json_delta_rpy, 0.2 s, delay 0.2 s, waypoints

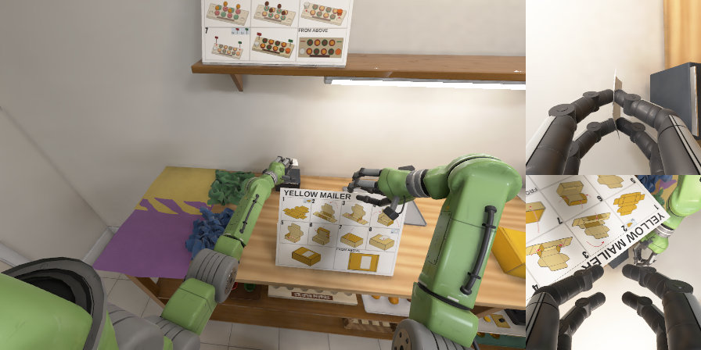R 573 -142 339, 48 52 -71, 2 80 60, 20, tips 19 -18 147, 18 18 146, -18 18 147, -18 -18 147. L 814 98 196, 94 -26 -22, -23 -4 -97, 0, tips 19 6 146, 18 -6 147, -18 -2 144, -18 10 146. Base. Camera 115 21 749, 72 19 -66, 26 -97 0

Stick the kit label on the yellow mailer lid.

{"right": {"position": {"x": 1.3, "y": 0.4, "z": -0.8}, "rotation": {"roll": -0.6, "pitch": 0.3, "yaw": -0.1}, "thumb": {"thumb_x": 0.0, "thumb_y": -0.3, "thumb_z": 0.2}, "index": {"index_x": 0.0, "index_y": 0.3, "index_z": 0.1}, "middle": {"middle_x": 0.0, "middle_y": 0.2, "middle_z": 0.0}, "ring": {"ring_x": 0.0, "ring_y": -0.1, "ring_z": 0.0}}, "left": {"position": {"x": -43.9, "y": 12.6, "z": 127.4}, "rotation": {"roll": -0.3, "pitch": 0.0, "yaw": -1.5}, "thumb": {"thumb_x": 0.0, "thumb_y": -14.7, "thumb_z": -8.1}, "index": {"index_x": 0.0, "index_y": 22.0, "index_z": -12.2}, "middle": {"middle_x": 0.0, "middle_y": 15.3, "middle_z": -8.4}, "ring": {"ring_x": 0.0, "ring_y": -16.6, "ring_z": -7.8}}, "base": {"forward": -0.2, "left": 0.4, "turn_left": 0.0}}
